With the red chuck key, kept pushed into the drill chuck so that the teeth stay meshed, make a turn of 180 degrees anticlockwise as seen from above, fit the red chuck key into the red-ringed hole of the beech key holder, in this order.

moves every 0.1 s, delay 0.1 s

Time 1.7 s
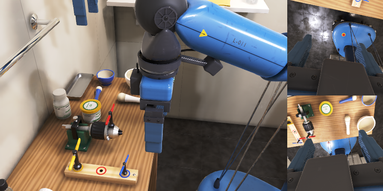C536 R464572448500600500516500599094e542529458 L510592350500600500516500599094e585557359

hold
R500502500 L500502500
R500509500e500509500 L500509500e500509500
R500515500e500517500 L500515500e500517500
R500515500e500518500 L500515500e500518500
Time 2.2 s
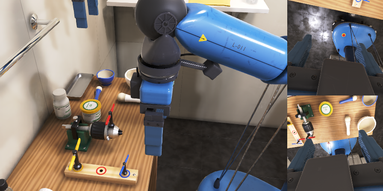C536 R464575448500600500516500599094e542530458 L510595350500600500516500599094e585559359

R500509500e500511500 L500509500e500511500
hold
hold
hold
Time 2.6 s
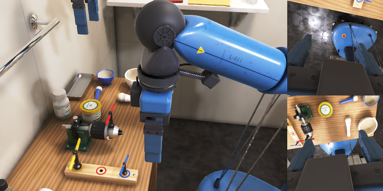C536 R464578448500600500516500599094e542536458 L509598350500600500516500599094e585564359

hold
hold
L496502507500505500460
L491503515500511500460
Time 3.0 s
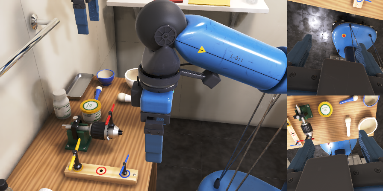C536 R464578448500600500516500599094e542535458 L510598350500600500517500598094e585564359

L484505527500520500460
L479507538500529500460
L473509549500537500460
L469510556500542500472
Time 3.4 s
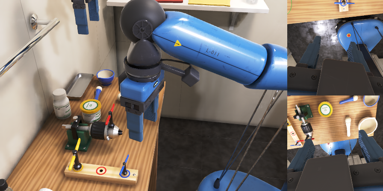C536 R464578448500600500516500599094e542535458 L502601364500600500551500586054e580563360

L467510558500543500500
L467511558501544500500
L468513555501542501500
L471515550501539501500
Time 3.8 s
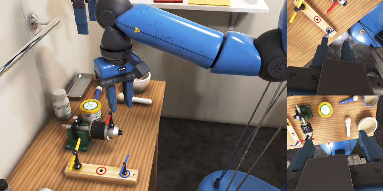C536 R464579448500600500516500599094e542535458 L488606389501600499593500537030e565560366

L480520537501533500500
L487525524501527500500
L494522511501518501500
L498515503501511501500
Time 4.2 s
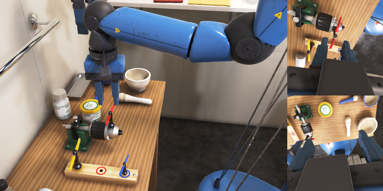C536 R464579448500600500516500599094e542535458 L480617404501600500599499489030e553555374

L500508499500505501500
hold
hold
hold
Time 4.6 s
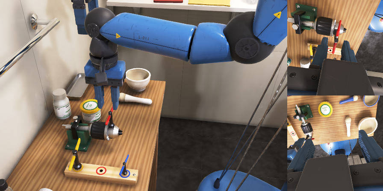C536 R464579448500600500516500599094e542535458 L480619404500600500599500484030e554555374

L501505499
L502511499
L502517499
L501520499500501500500
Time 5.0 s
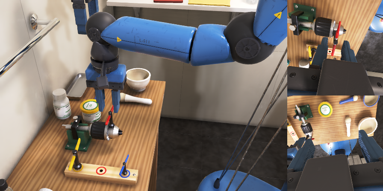C536 R464579448500600500516500599094e542535458 L480623404500600500599500485030e554555374

L501519499
R500500500 L501516499
L500512500
L500507500
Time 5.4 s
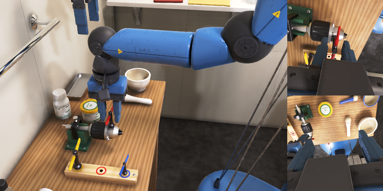C536 R464579448500600500516500599094e542535458 L480631404500600499599500484030e553554375

L500503500
hold
hold
L500499500500500500470
hold
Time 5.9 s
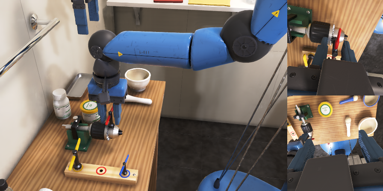C536 R464579448500600500516500599094e542535458 L480632404500600500599500484030e552554375

hold
hold
hold
hold
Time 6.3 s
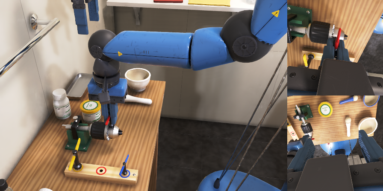C536 R464579448500600500516500599094e542535458 L480631404500600500599500484009e552554375

hold
L500502500
L500503500500499500500
L500504500501495500500
L500504500501489500500
L500504500500478500500
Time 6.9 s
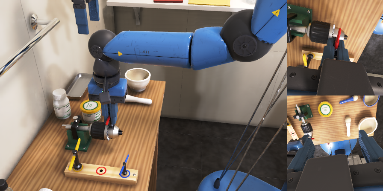C536 R465578448500600500516500599094e542535458 L480631404500600500599500487009e552554375

L500504500500469500500
L500504500500460500500
L500504500501453500500
L500504500501451500500
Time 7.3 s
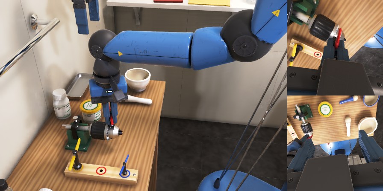C536 R465578448500600500516500599094e542535458 L480631404500600499595500530009e552554375

L500504500500451500500
L500504500500450500500
L499504500501450500500
L499504500501450500500
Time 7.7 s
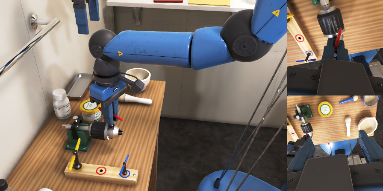C536 R465578448500600500516500599094e542535458 L481631404500600499551501586009e552554375

L499504500500450500500
L499504500500450500500
L499504499501450501500
L499504499501450501500
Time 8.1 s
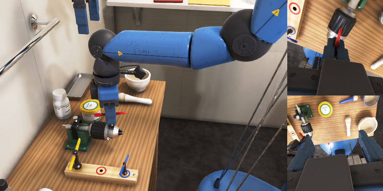C536 R465578448500600500516500599094e542535458 L480631404500600499470501595009e552554375

L499504499500450500500
L499504499500452500500
L500504499500455500500
L500504499500462500500
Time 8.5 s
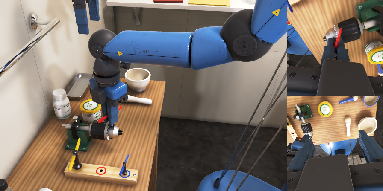C536 R465578448500600500516500599094e542535458 L480631404500600500419500558009e552554375

L500504499500470500500
L500504499500479500500
L500504499500486500500
hold
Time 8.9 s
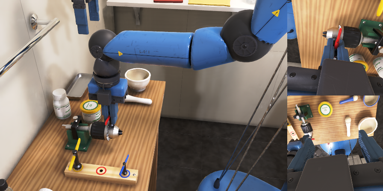C536 R464578448500600500516500599094e542535458 L480631404500600500401500517009e552554375

L500504499500497500500
hold
hold
L500500499
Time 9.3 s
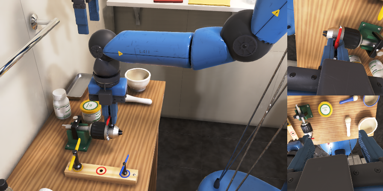C536 R465578448500600500516500599094e542535458 L480631404500600500401500510009e552554375

L500497499
L500491499
L500485498
L499482494
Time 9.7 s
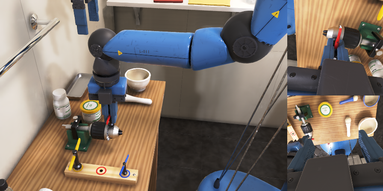C536 R464579448500600500516500599094e542535458 L480630404500600500401500510009e553555374

L498483487
L495488472
L492494457
L491500451
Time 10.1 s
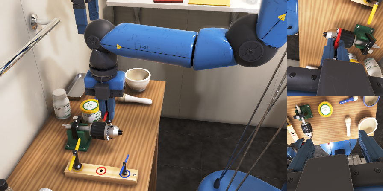C536 R464578448500600500516500599094e542535458 L479623397500600500400500510009e554556372

L492506453
L494520465
L496532478
L499534490
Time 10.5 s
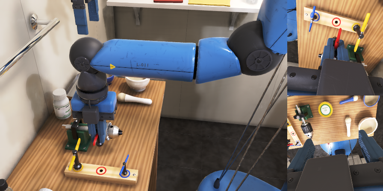C536 R464579448500600500516500599094e542535458 L475627378500600500400500510009e553556365

L499529498
L500520501
L500512501
L500505500
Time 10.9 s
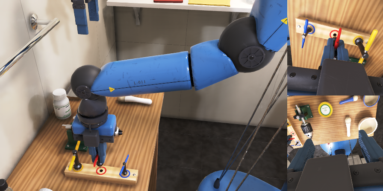C536 R464579448500600500516500599094e542535458 L475640375500600500400500510009e549554365

L501501500
hold
hold
L500501501
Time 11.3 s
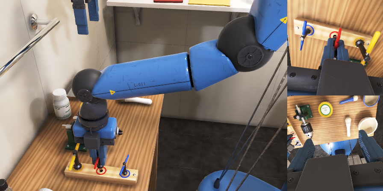C536 R464579448500600500516500599094e542535458 L475641375500600500400500510009e549554365

L501503501
L501503500
L501503500
L500504500
